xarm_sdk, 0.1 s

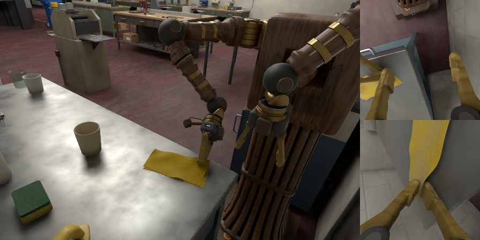R 469 -158 874, 80 26 -55, -56 -3 -83, 3. L 430 -11 965, 0 0 -100, 0 100 0, 100. Camera 934 76 1335, -70 -49 -52, -60 80 4
right.set_servo_cartesian([469.2, -158.5, 874.3, -123.5, 6.9, -76.5])
right.set_gripper_position(23)
left.set_servo_cartesian([430.2, -10.7, 964.6, 179.9, -0.3, -179.9])
left.set_gripper_position(850)

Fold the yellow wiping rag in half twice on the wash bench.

right.set_servo_cartesian([477.2, -164.2, 893.2, -122.8, 22.9, -82.9])
right.set_gripper_position(40)
left.set_servo_cartesian([430.5, -10.7, 964.3, 179.8, -0.3, -179.9])
